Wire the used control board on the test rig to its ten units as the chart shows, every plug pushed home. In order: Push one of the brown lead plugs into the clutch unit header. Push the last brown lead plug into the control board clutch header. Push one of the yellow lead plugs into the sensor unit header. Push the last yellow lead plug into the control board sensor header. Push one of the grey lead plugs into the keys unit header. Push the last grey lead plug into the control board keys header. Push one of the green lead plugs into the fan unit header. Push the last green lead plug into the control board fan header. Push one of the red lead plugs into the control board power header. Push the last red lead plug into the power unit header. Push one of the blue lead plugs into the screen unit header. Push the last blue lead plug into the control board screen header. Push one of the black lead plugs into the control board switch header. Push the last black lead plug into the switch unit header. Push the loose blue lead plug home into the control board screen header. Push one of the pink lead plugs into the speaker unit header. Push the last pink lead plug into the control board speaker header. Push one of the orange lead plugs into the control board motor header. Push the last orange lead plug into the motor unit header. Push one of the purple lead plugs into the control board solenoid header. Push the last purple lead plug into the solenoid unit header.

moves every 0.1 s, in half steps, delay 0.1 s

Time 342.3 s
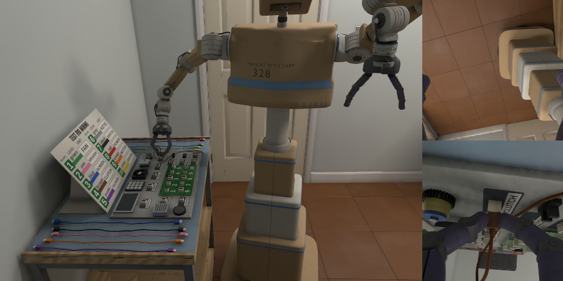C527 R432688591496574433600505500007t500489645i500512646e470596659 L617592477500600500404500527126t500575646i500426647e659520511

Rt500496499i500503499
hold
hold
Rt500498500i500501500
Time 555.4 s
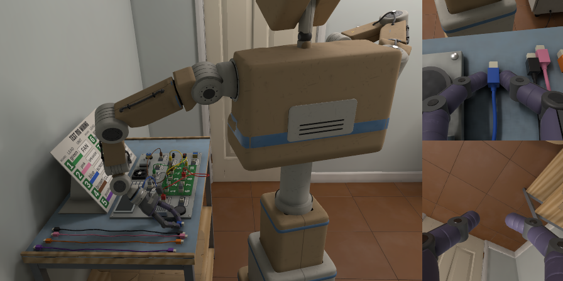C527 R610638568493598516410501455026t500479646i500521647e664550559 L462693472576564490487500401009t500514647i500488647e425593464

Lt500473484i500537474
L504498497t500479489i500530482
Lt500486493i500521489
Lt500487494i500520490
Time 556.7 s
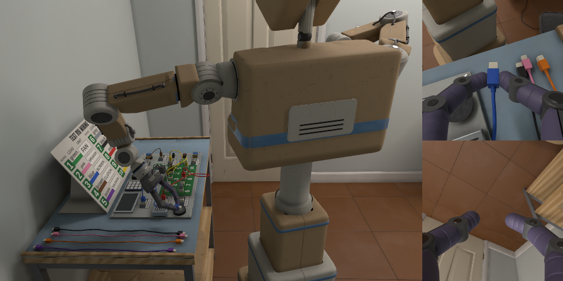C527 R610638568493598516410501455026t500479646i500521647e664550559 L461673474561575475461501408006t500512645i500490646e422577460

L456448530513556524500t500474485i500538474
L451470532514554520500t500471483i500541470
L452486530516548517500t500471482
L456494527517546515500e498508523
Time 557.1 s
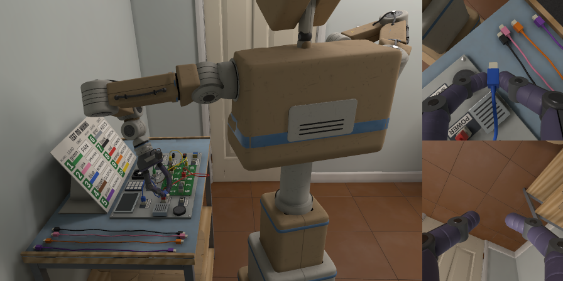C527 R610639569493598516411501455026t500479646i500521647e664550559 L452665480537586464430500429005t500512645i500490645e421574461

L458496526517544515500e497500521
L461496525518544513500e497494516
L456496525521548512500t500474485i500538473e497490505
L451496527523552511500t500479489i500532480
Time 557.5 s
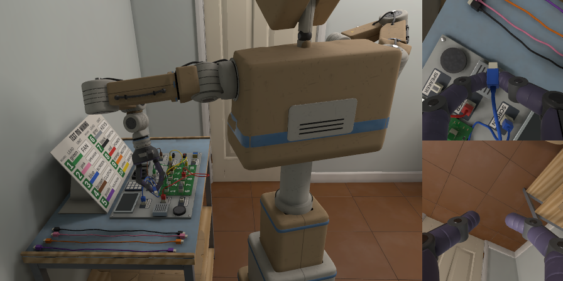C527 R610638568493598516411501455026t500479646i500521647e664549559 L442664486517593468411500455005t500512645i500490645e421574464

L451496527527554509500t500482491i500529483
L449496526528556507500t500485493i500525487
L449496526529554505500t500481491i500529483
Re500502500 L450496529529554501500t500478488i500533479e505490458
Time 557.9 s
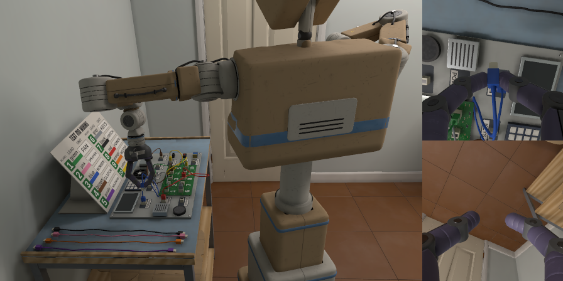C527 R610638568493598516411501455026t500479646i500521647e664549559 L430664492502598482400500492006t500512645i500490646e421570460

L455496534530556499500t500475486i500536476
L464496542529556496500t500476487i500535477
L482496547528554493500t500475486i500536476
L500496554528556489500t500476487i500535477
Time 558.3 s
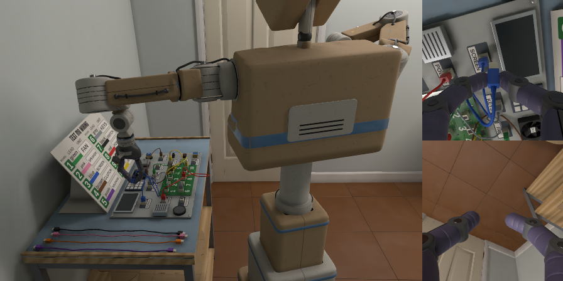C527 R610638568493598516411501455026t500479646i500521647e664550559 L421664501501600502405500531005t500512645i500490646e422568453

L521496553527554486500t500475486i500536475
L533498552525554485500t500473484i500539472
L541498549524554483500t500471483i500541470
L542498550520554481500
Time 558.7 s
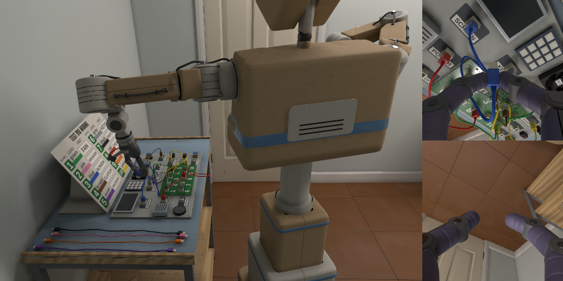C527 R610638568493598516410501455026t500479646i500521647e664550559 L426664513515597517425500566005t500512645i500490645e422568453

L542496552518554477500t500474485i500538474
L544498555516554477500t500475486i500537475
L547498559514554476500t500481490i500530482
L552500563512554475500t500487494i500522489
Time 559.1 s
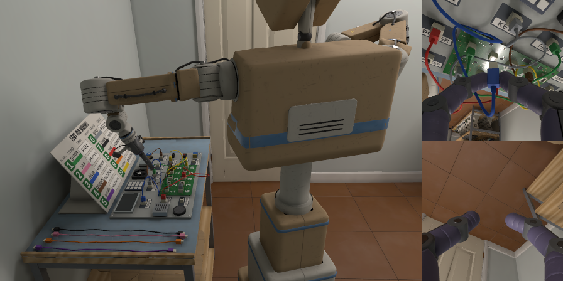C527 R610638568493598516410501455026t500479646i500521647e664550559 L435665524538591518457500590005t500512645i500490645e421572463

L551510565509552473500t500486494i500523488
L552524566504552473500e539540657
L541540553502544477500t500482492i500527485e560540660
L523552536502534483500t500479489i500530481
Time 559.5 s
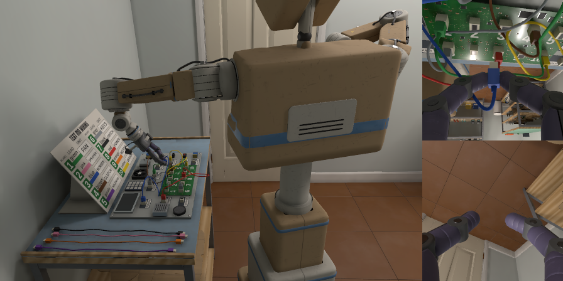C527 R610638569493598516410501455026t500479646i500521647e664550559 L446668538560580504493501600006t500513646i500490646e424580488

L509548518502520492500t500476487i500534478
L503536508503508499500t500473485i500537474
L501522498502502501500t500471483i500540470
Lt500473485i500538473
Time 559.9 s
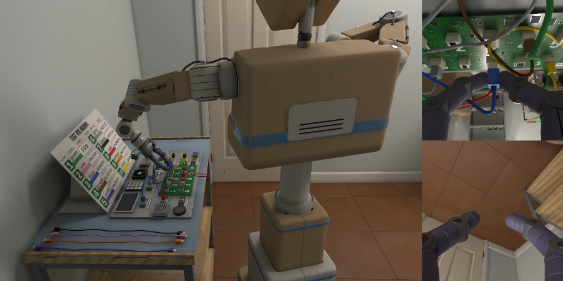C527 R610639569493598516411501455026t500479646i500521647e664549559 L448678541565576496506500600005t500512645i500490645e437589510

Lt500479489i500532480
Lt500485493i500524487
Lt500486494i500520490
hold
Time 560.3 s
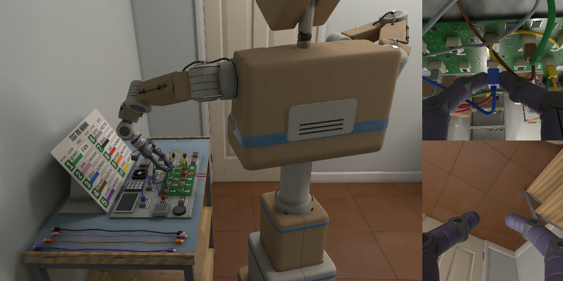C527 R610638569493598516410501455026t500479646i500521647e664549559 L447678541564576496506500600006t500512645i500490645e438590510

L503496495
hold
L504496495
hold
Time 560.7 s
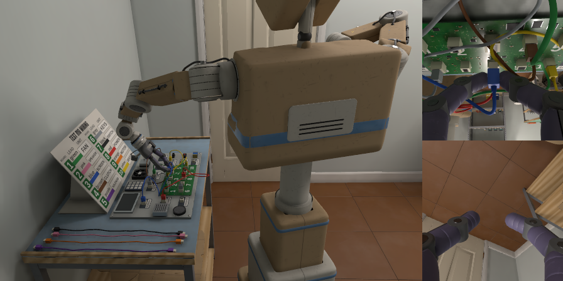C527 R610638568493598516410501455026t500479646i500521647e664549559 L447678541564576496506500600006t500513646i500490646e438590510

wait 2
L504498495
L503504495
L502508496498500499500
L502508496
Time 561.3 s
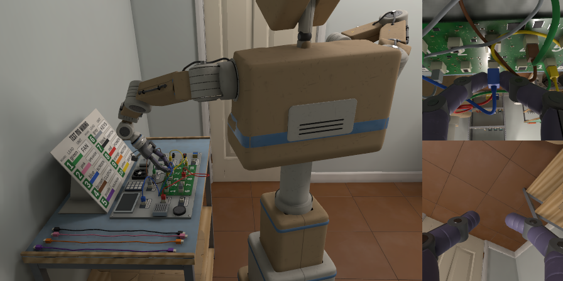C527 R610638569493598516410501455026t500479646i500521647e664549559 L447679541564576496506500600006t500513646i500490646e438590510

L502508496
L503508495499500497500
L502508496
L504508497500500500500
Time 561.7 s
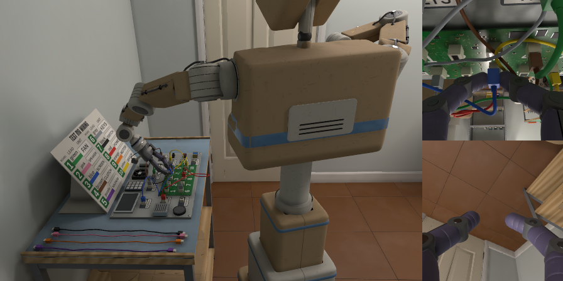C527 R610638569493598516410501455026t500479646i500521647e664549559 L447681540565576495506501600006t500513646i500490646e440593512

L504508497
L504506497
hold
L504500497
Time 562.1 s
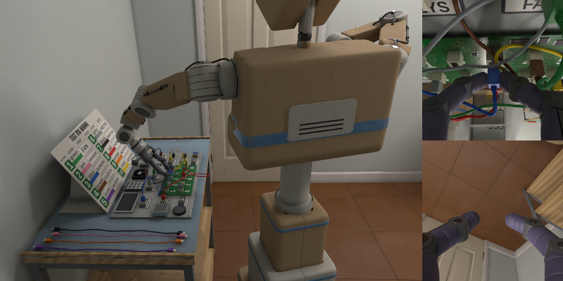C527 R610638569493598516411501455026t500479646i500521647e664549559 L447684540566575495506501600006t500513646i500490646e442595512

Lt500482492i500524487
Lt500479489i500529483
Lt500476487i500533479
L503502495t500472484i500538474
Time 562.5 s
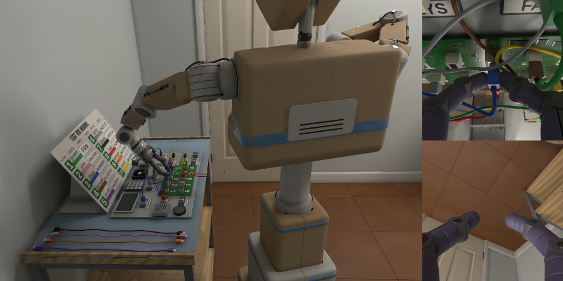C527 R610639569493598516410501455026t500479646i500521647e664549559 L447684541566575495506501600006t500513646i500490645e442595512

L505506494t500470481i500541470
L505510494t500470482
L505512494
L508516493
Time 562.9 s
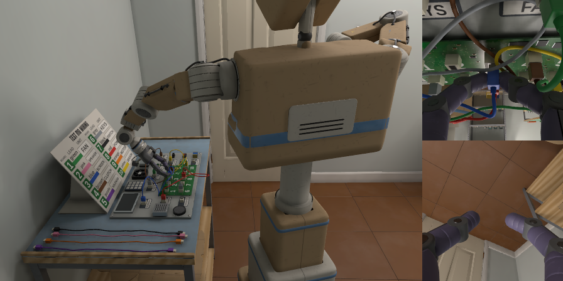C527 R610638568493598516410501455026t500479646i500521647e664549559 L447685541566575496506501600005t500512645i500490645e443596512

L508520493
L506520492
L506516492
hold
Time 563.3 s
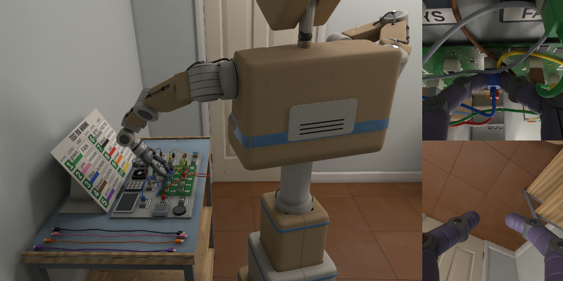C527 R610639568493598516410501455026t500479646i500521647e664550559 L447686541566575496506500600005t500512645i500490645e444598512

L504510493
L504506493
L504502493
L504498493
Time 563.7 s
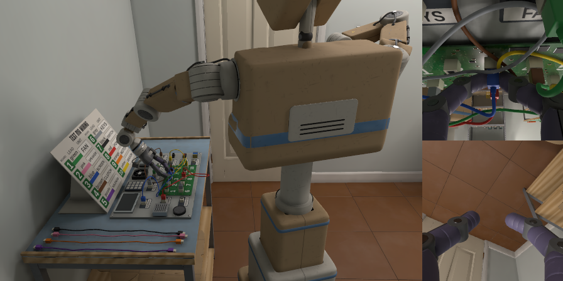C527 R610639569493598516410500455026t500479646i500521647e664550559 L447686541566575496506501600005t500512645i500490645e444598512

hold
hold
hold
L504496497500500500500
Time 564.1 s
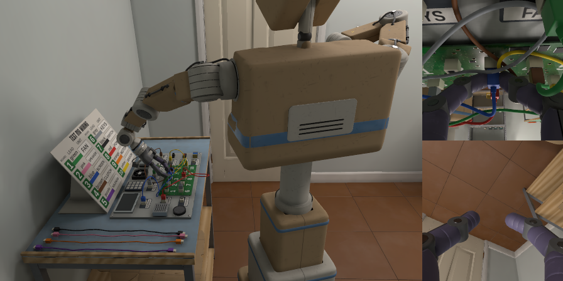C527 R610638569493598516411501455026t500479646i500521647e664549559 L447686541566575496506501600005t500512645i500490645e443597512

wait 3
Lt500472484i500539473
Lt500483491i500525485
Lt500499499i500503498
Lt500507501i500492501
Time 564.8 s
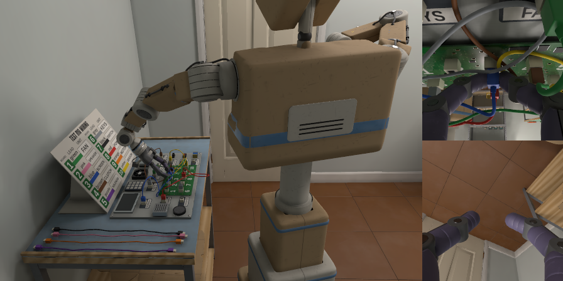C527 R610638569493598516410501455026t500479646i500521647e664549559 L447686541566575496506501600006t500512645i500490645e443597512

Lt500508501i500490501
Lt500508501i500490501
Lt500506501i500495501
Li500499501
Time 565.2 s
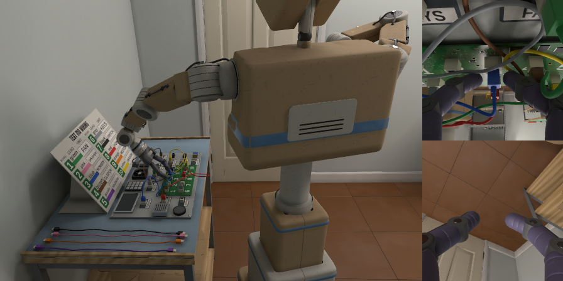C527 R610638569493598516410501455026t500479646i500521647e664549559 L447686541566575496506501600022t500520646i500481646e443597512

L497490496
L487476496i500501500
L476458495499500502500t500501501
L470434497500500504500t500500501
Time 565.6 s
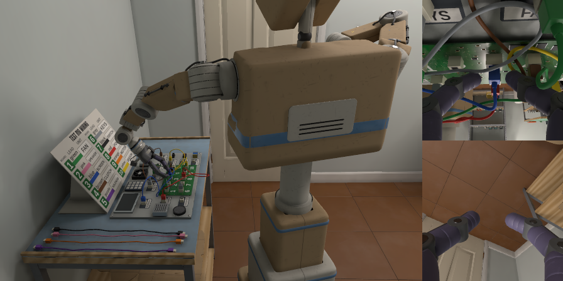C527 R610638569493598516410501455026t500479646i500521647e664549559 L445683541566575496506501600024t500522646i500481647e442596512

L473414496501500507500t500498500
L481390493500500513500
L487380476498500521500t500498499
L483388443500502527500
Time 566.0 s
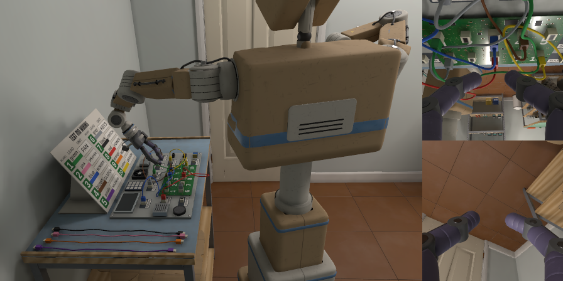C527 R610639569493598516411501455026t500479646i500521647e664549559 L439665540559581497505500600023t500520646i500481647e434581508

L476414413502504532500
L469452387500502536500
L470482392500502531500
L481494426500502522500
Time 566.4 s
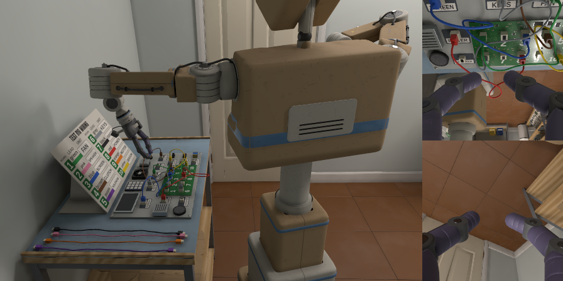C527 R610638568493598516410501455026t500479646i500521647e664549559 L432651522538592498505500600022t500519646i500481647e421568479

L490496457500500513500
L493496472499500511500
L494496471499500511500
L495496469500500509500
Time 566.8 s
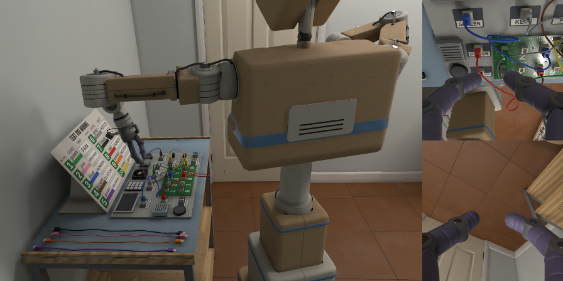C527 R610639569493598516410501455026t500479646i500521647e664550559 L429651512527596498506500600022t500519646i500481647e421569464

L497498470501500507500
L494498471500500509500
L493496470499500511500
Re500500500 L486496455499500515500e507490459
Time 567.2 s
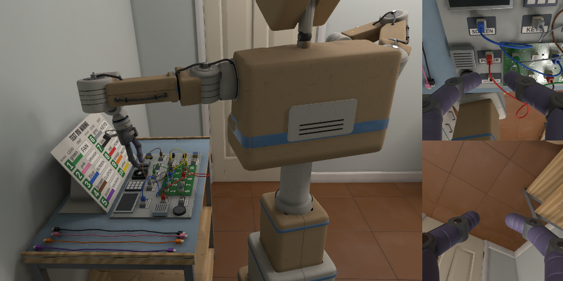C527 R610638568493598516411501455026t500479646i500521647e664550559 L427651507522598498505500600022t500519646i500481647e421569459

L478496418501500530500e521474421
L467496381501500543500e534450390
L461494370504500546500e549428386
L453498377504502546500e556432403
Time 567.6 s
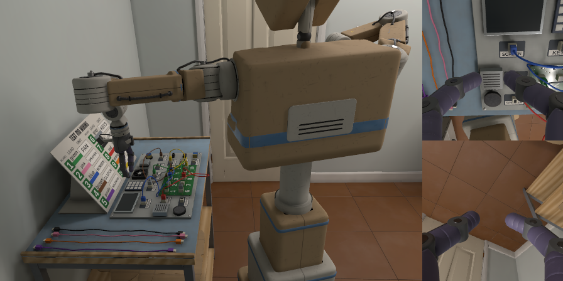C527 R610639568493598516411501455026t500479646i500521647e664549559 L421651489500600500505501600022t500519646i500481647e425564443

L434506399503502548500
L412516426502500546500
L391524463502500546500
L378530489502500546500e492530503
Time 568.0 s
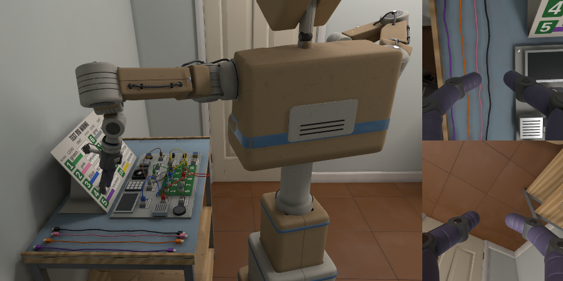C527 R610638568493598516410501455026t500479646i500521647e664550559 L404653470467595501506500600022t500519646i500481647e435554427

L377532502503500544500e480538519
L378536505504500542500e474540530
L381544506503500539500
L395554506503500535500
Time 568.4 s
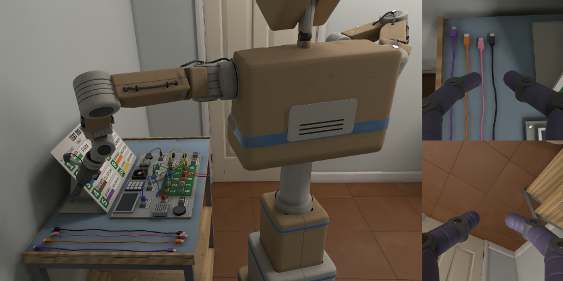C527 R610638568493598516411501455026t500479646i500521647e664549559 L378661470441581503505501600022t500519646i500481647e432561430

L412570506503500530500
L437576507501502525500
L462572506501504521500
L477564506502502514500e490566593
